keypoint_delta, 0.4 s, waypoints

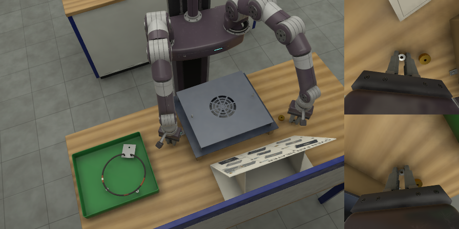R -92 1263 598, 0 100 1, -95 0 32, 18. L 491 1263 690, 0 100 0, -92 0 38, 19. Base. Camera 1277, -6 86 51, 100 7 0

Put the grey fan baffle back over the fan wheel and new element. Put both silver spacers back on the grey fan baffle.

R546387531482499506517499494 L420409530518501492483501507 B500500500
